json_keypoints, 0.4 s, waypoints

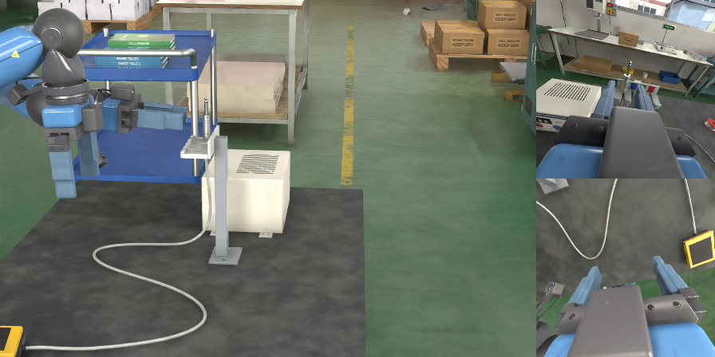R 445 -182 182, 7 0 -100, 0 -100 0, 94. L 558 2 237, 99 8 -8, 8 -100 0, 37. Camera 932 -1429 614, -14 94 -31, 99 15 0
{"right": {"points": [437.4, -181.9, 301.6, 445.4, -124.9, 181.9, 445.5, -238.9, 181.8]}, "left": {"points": [438.5, -7.7, 247.3, 560.0, -26.7, 237.3, 555.3, 30.5, 237.2]}}

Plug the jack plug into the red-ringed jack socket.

{"right": {"points": [437.5, -182.1, 301.5, 445.5, -125.0, 181.8, 445.5, -239.0, 181.7]}, "left": {"points": [472.9, -6.7, 211.8, 592.9, -26.9, 232.2, 588.8, 30.3, 232.1]}}
